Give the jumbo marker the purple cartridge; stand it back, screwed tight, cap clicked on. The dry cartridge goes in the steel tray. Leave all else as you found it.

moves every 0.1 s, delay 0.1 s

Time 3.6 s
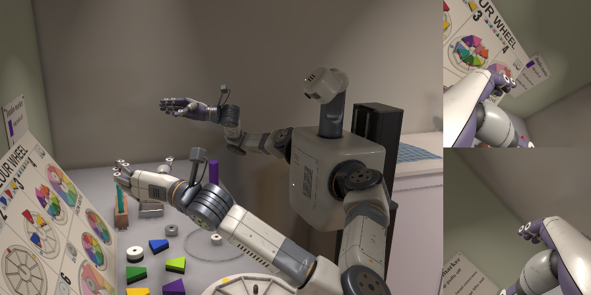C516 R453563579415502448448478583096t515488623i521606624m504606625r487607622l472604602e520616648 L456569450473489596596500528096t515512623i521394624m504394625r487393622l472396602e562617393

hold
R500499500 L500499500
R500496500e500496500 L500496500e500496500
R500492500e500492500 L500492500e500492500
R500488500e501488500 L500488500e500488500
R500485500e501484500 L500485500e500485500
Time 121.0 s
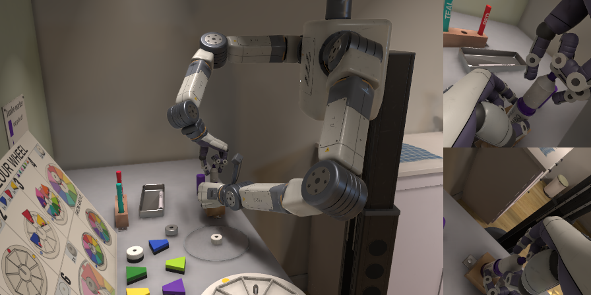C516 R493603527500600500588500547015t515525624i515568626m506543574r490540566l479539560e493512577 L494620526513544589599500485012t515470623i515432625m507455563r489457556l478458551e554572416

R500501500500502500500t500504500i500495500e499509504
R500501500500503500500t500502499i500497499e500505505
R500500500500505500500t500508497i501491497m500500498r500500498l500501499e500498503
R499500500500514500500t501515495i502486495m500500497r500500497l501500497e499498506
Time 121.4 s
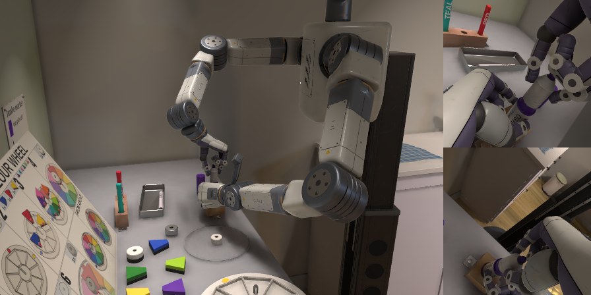C516 R493604527500600500590500544011t515528625i515565626m506543574r490540566l479539560e493515578 L494620526513544589599500485012t515470623i515432625m507455563r489457556l478458551e554573415

R500501500500525500500t501512497i501489497m500500497
R500500500500538500500m500500497r500500497l501500497
R500500501500548500500t501513497i501488497m500500497r500500497
R499500501499553500500t501515496i502486496m500500497l500500498
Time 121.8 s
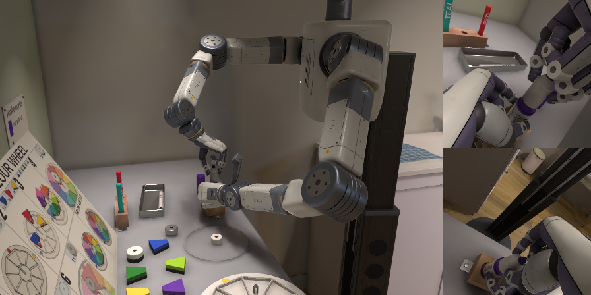C516 R493604527500600501599500512010t515529624i515564625m506544571r490540563l479539557e493514585 L494620526513544589599500485012t515470623i515432625m507455563r489457556l478458551e554572416

R500500500499554500500t502516496i503484495m500500497r500500497l500500498
R500500500499555500500m500500497l500501498e508488543
R500500500499555500500m500500497r500500497l500501498
R500500500500555500500m500500497l500501498
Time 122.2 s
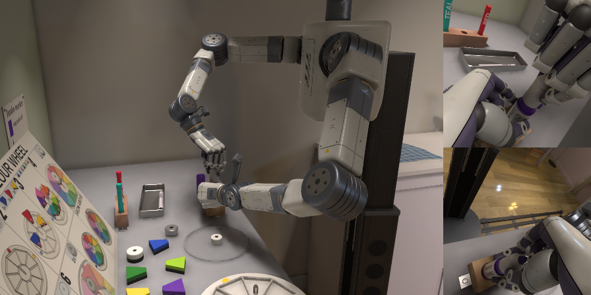C516 R493604527500600501579500439009t515530624i516564625m506544567r491540560l479539554e495512603 L493620526513544589599500485012t515470623i515432625m507455563r489457556l478458551e554572416

R500500500500554500500
R499500500499540500500m500501498r499501499l500501499
R499500500499521501500
R499500500500510501500t501513496i501485495l500501499
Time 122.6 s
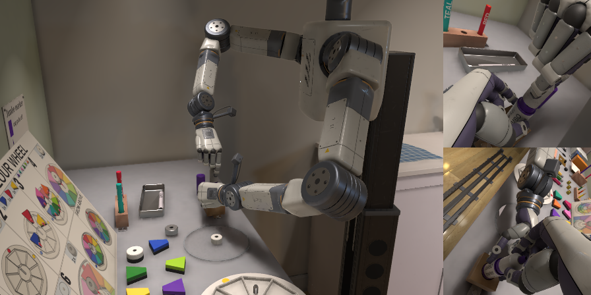C516 R493604527501600500521500402009t516530624i516564625m506544564r490540558l479541552e497500608 L494620526513544589599500485011t515470623i515432625m507455563r489457556l478458551e554572416

R500500500500507500500t501510497i501487496m500500499r500501499
R500500500500507500500i501488496
R500500500500508500500r500501499
R500500500500508500500t500507498i501492498r500502499
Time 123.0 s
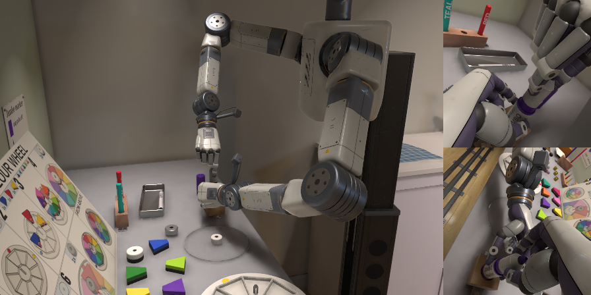C516 R493604527500600500508500400010t516529624i515564625m506545563r490541556l478542551e497496606 L493620526513544589599500485011t515470623i515432625m507455563r489457556l478458551e554572416

R500500500500507500500t500506498i501493498
R500500500500507500500m500500501r500501500
R500500500500507500500t500508498i501491497
R500499499499507501500t500506499i501493498e500495494
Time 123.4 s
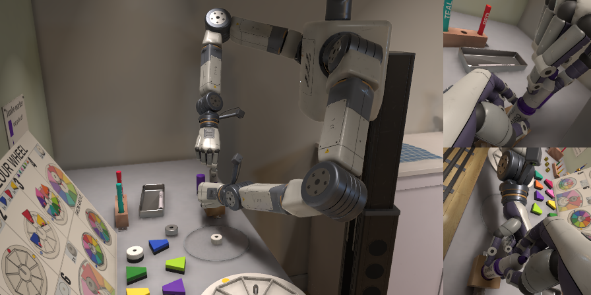C516 R493604527501600500497500400011t516529624i515565625m506545563r490543556l478542551e497492602 L493620526513544589599500485011t515470623i515432625m507455563r489457556l478458551e554572416

R500499499500507501500e500499499 Lt504465484i510546474
R500500501501508500500
R500501502501508500500
R500500501500513500500
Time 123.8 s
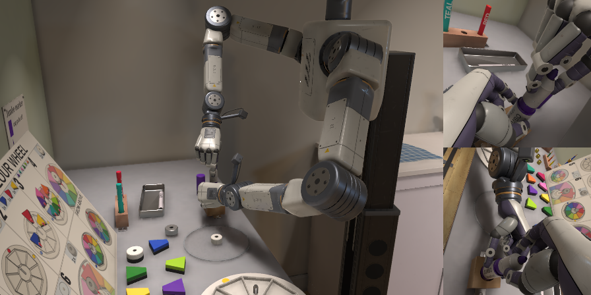C516 R493604527500600500486500401011t516529624i516565625m506545563r490543556l478542551e497491601 L493620526513544589599500485012t515470623i515432625m507455563r489457556l478458551e554572416

R500500499500530500500i501492498l500500501
R500500499500546500500i501493498e497509497
R500500499500553500500e495528504
R500500501500552500500t501507498e494547514
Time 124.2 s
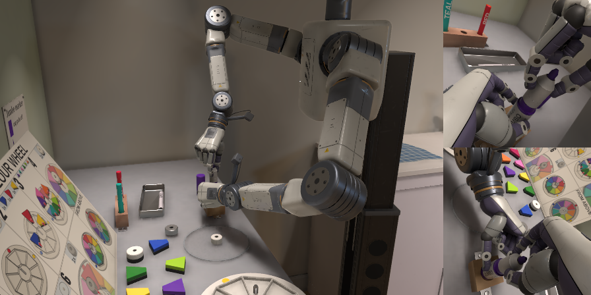C516 R493604527500600499449500414011t515528624i516564625m506545563r490543556l478542551e497491600 L494620526513544589599500485012t515470623i515432625m507455563r489457556l478458551e554572416

R500501502500544500500t502508498e495553515
R500501503501534500500t504510498i500492498l501500500e497544507
R500500502501518501500t505512497i500490497
R500500500t506513497i501489497m500500499l500500499
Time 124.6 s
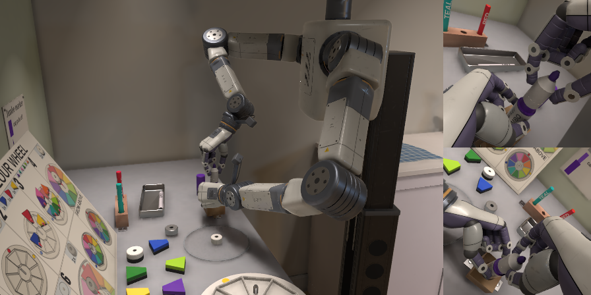C516 R493604528501600499408500461011t512528624i516564625m506545563r490543556l478542552e495510604 L494620526513544589599500485012t515470623i515433625m507455563r489457556l478458551e554572416

Rt504510498i501490498
Rt504512497i502488497
Rt503512497
Rt502505499i501495499
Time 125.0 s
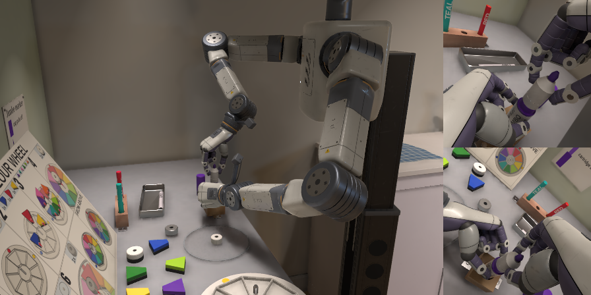C516 R493604527500600500406500466010t514529624i515564625m506545562r490543556l478542551e495512604 L494620526513544589599500485012t515471623i515433625m507455563r489457556l478458551e554572416

R499500499t500499500i500501500
R499500499500499500500t500497500i500503500
Rt500496500i500505500
R500500500500499500500
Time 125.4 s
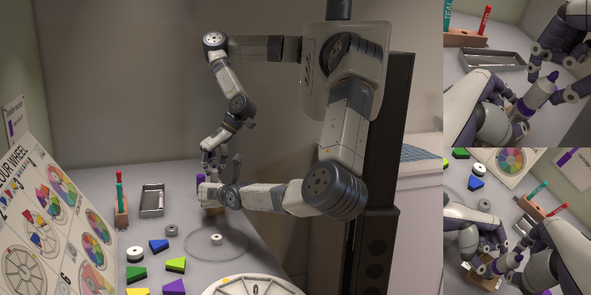C516 R493604527500600500406500465013t514527624i516565625m506545562r490543556l478542551e495512604 L494620526513544589599500485012t515471623i515433625m507455563r489457556l478458551e554572415

Rt501497500m500500502r500499501l500500501
Ri500502500m500499506r500500503l500499503
Rt501498500m500498507r500499504
Ri499501500m500499507r500497505l501498505
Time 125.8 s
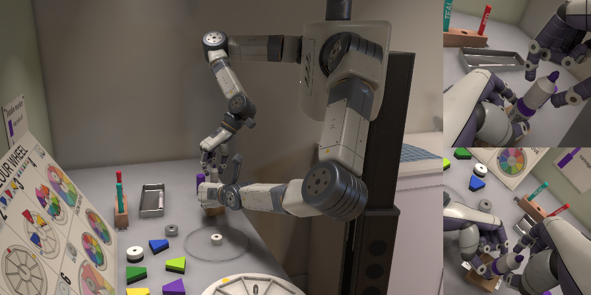C516 R493604527500600500407500464018t515524624i516569625m506544565r490542557l478541552e495512604 L494620526513544589599500485012t515471623i515433625m507455563r489457556l478458551e554572416

Rt500505500i499496500m500500507r500498507l501498506
R501499499t500505500
R502498498i500495500
R502498498500501500500t500504500i500495500
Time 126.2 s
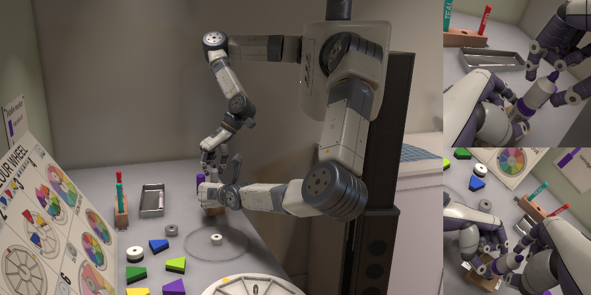C516 R493604527500600500407500464014t515527624i515568625m506543574r490540565l478539559e495512604 L494620526513544589599500485012t515471623i515433625m507455563r489457556l478458551e554572416

Rt500504500i500495500
R500500500500502500500t501506498i501493498m500500499
R500500500500505500500t502518494i503481493m500500497r500500498l501501498
R500500500500513500500t503529488i505471487r500500497
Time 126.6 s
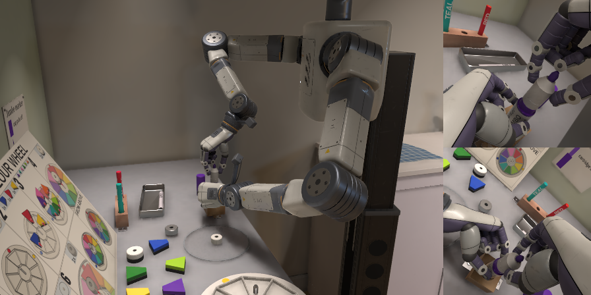C516 R494603527500600500406500466011t515528624i515565626m506543574r490540566l478539559e495512603 L494620526513544589599500485012t515471623i515433625m507455563r489457556l478458551e554572416

R500500499500521500500t504531488i506471487m500500497l501501497 Lt505463483i510545475
R500500499500530500500t504531488i505471487m500500497r500500497e499531487
R500500499500534500500t505530488m500500497r500500497l500500498
R501500501500531500500t509531487m500500497l500500498
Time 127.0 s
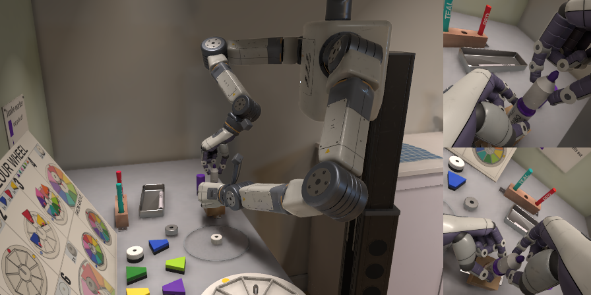C516 R494603527500600500400500493008t511530624i515563625m506543570r490540562l479540556e494519599 L494620526513544589599500485012t515471624i515433625m507455563r489457556l478458551e554572416

R501499501501523500500m500500497r500500497l500500498
R500499500501513500500t514531487i505473488m500500497l500501498
hold
Rt516531487m500500497r500501498l500501498
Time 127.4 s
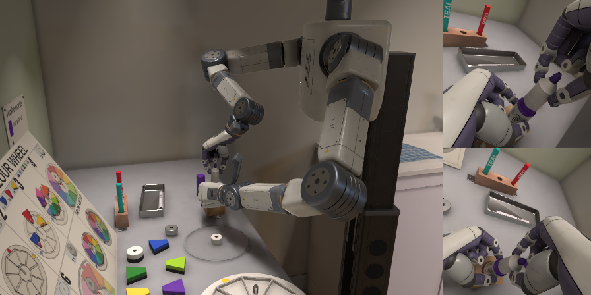C516 R494604527500600500404500527008t506530623i516562624m507543567r490540559l479540554e494527594 L494620526514544589599500485012t514471623i515433625m507455563r489457556l478458551e554572415

hold
Rt517531488m500501498r500501498l500501498
hold
hold
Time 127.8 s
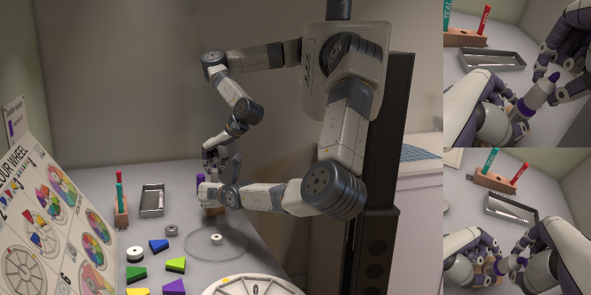C516 R494604527500600500404499527008t508530623i518562625m507544564r490541557l478541552e494527594 L494620526514544589599500485012t514471623i515433625m507455563r489457556l478458551e554572415

Rt517531487m500501499r499501499
R500499500
Rt518532486r499502499
hold
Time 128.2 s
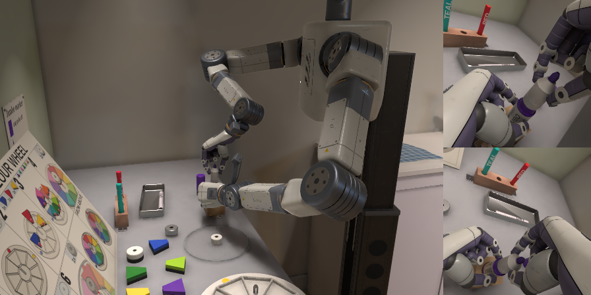C516 R494603527500600500404499527009t509530623i518562625m507545563r490542556l478542551e494527594 L494620526514544589599500485012t514471623i515433625m507455563r489457556l478458551e554572415

hold
R501499499t512522493i501481493
R501499499500499500500t503505499i500495499r500499500 Lt508463483
R501499499500498499500t499499500i500501500
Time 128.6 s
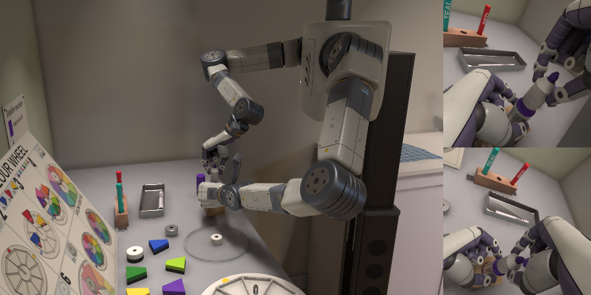C516 R494603527500600500404499527009t510530624i518562625m507545562r490543556l478542551e494527594 L494620526514544589599500485012t513471623i515433625m507455563r489457556l478458551e553572415

Rt500497500i501503500
R500500500500499500500t501492500i500506500m500500501r500500501l500500501
Rt504492500i499507500m500499505r500499504l500498504
R500500500500500500500t504496500i498508500m500498507r500499503l500499503
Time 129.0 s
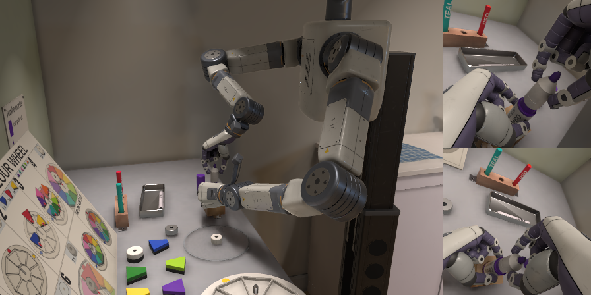C516 R494603526500600500403500524015t510526624i518567625m507545563r490542556l478542551e494527594 L494620526513544589599500485012t515471624i515433625m507455563r489457556l478458551e554572415

Rt504500500i498503500m500498508r500498506l501498505
Ri498499500m500500506r500500504l500500503
Rm500500504r500500504l500500503
Rm500501503r500500502l500500502
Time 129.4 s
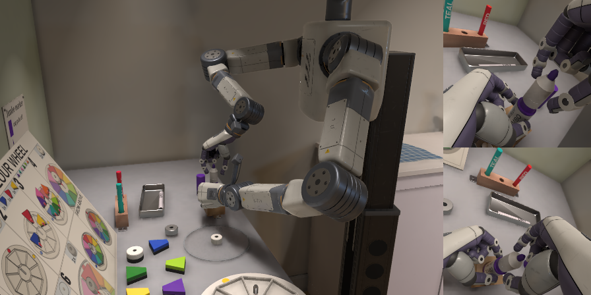C516 R494603526500600500403500524021t514522624i516573625m507543571r490541562l478540556e494527594 L493620526513544589599500485012t516471624i515433625m507455563r489457556l478458551e554572416

R501501501r500500502
Rr500500502l501500501
Rl501500501
hold
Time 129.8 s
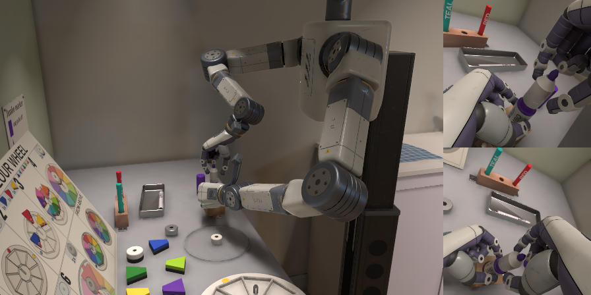C516 R494603527500600500403500524020t514522624i515571625m507544574r490541565l478540558e494527594 L493620526513544589599500485012t516471624i515433625m507455563r489457556l478458551e554572416

Rr500499501
Rl500499501
R499500500t501504501i500495500
R498500501
R498499501500501500500i500495500e499495500
Rt500505500i500494500e499496500
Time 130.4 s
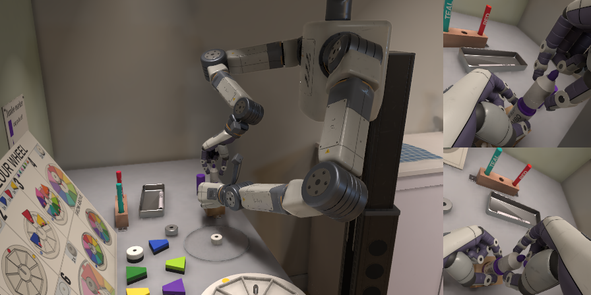C516 R494604527500600500403500524015t515525625i515568626m507544574r490540566l478539560e494527595 L493620526513544589599500485012t516471624i515433625m507455563r489457556l478458551e554572416

R500500500500501500500t500506500i500494500
R501501500500502500500t500506500i500499500
R501500500500507500500t500507498i501492498r500500499
R500500499500514500500t502518494i504480493m500500497r500500497l501501498
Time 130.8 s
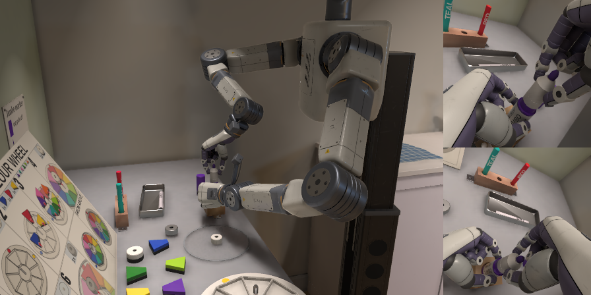C516 R494603527500600500404500527011t515529625i515566626m507544574r490540566l478539560e494526594 L494620526513544589599500485012t516471624i515433625m507455563r489457556l478458551e554572416

R500500499500521500500t504529488i506469486
R500500499500528500500t504531487i505468485m500500497r500500497l501501497e502516484
R501500500500530500500t505532486i505468485m500500497r500500497
R501500500500527500500t508532487m500500497r500500497l501500498
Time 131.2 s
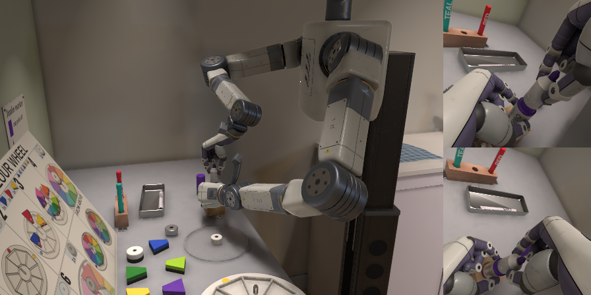C516 R493603527500600500418500557009t511530624i517563625m507544571r490540563l479540557e495531590 L494620526513544589599500485012t515471624i515433625m507455563r489457556l478458551e554572416

R501500500500518500500t511532487m500500497r500500497l500500498
R500500500500508500500t513532487i504469486m500500497r500500497l500500498
hold
Rt515533486i504470486m500500497r500501497l500501498
